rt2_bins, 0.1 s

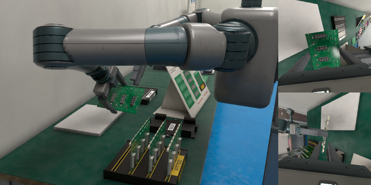R 509 -74 182, -1 71 -71, 1 -71 -71, 30. L 549 -5 115, 1 -71 -71, 2 -71 71, 121. Base. Camera -68 1005 516, 44 -85 -30, -89 -46 1

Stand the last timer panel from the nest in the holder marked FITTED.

0 128 133 123 128 128 128 196 128 128 128 128 128 128 57 128 128 128
